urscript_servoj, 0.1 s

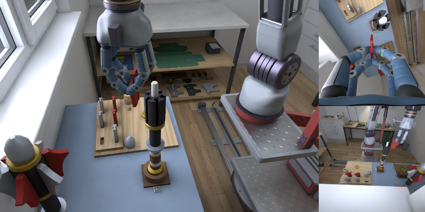R joints -24 16 83 -1 81 -133, 785 219 426, 0 -1 -100, -93 38 0, 2, tips 18 -9 145, 18 10 145, -18 6 145, -18 -5 145. Torso joints 365. Base. Camera 790 617 686, -13 -77 -63, -99 16 1
servoj([-0.4268, 0.2878, 1.4475, -0.0103, 1.4137, -2.3259])
rq_move(250)
set_thumb([0.018, -0.009, 0.145])
set_index([0.018, 0.010, 0.145])
set_middle([-0.018, 0.006, 0.145])
set_ring([-0.018, -0.005, 0.145])
set_torso([0.365])
set_base([0.000, 0.000, 0.0000])

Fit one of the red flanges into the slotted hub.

servoj([-0.4652, 0.2090, 1.5404, -0.0075, 1.4049, -2.5496])
rq_move(255)
set_thumb([0.018, 0.001, 0.141])
set_index([0.018, -0.005, 0.138])
set_middle([-0.018, -0.010, 0.137])
set_ring([-0.018, 0.011, 0.137])
set_base([0.000, 0.000, -0.0001])
